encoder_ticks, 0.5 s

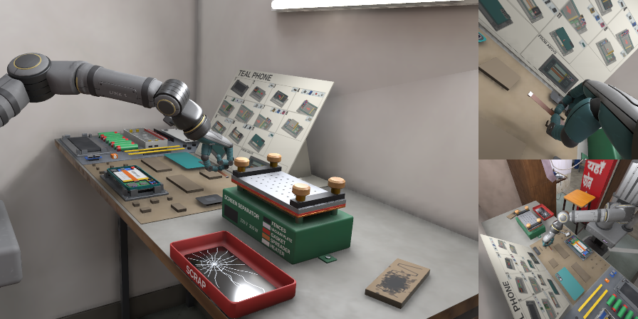R joints -40 59 -81 90 89 51 -50, 613 -84 44, 7 -1 -100, 99 -14 7, 0, tips 14 32 90, 16 45 92, 5 37 59. Torso joints 400. Base. Camera 98 -946 353, 53 80 -26, 84 -54 4
1593,2714,1132,3074,3055,2632,1485,0,14,32,90,16,45,92,5,37,59,400,0,0,2048

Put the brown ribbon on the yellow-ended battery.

1202,2664,958,3399,2999,2586,1513,0,15,33,90,16,44,91,5,37,59,399,0,0,2048
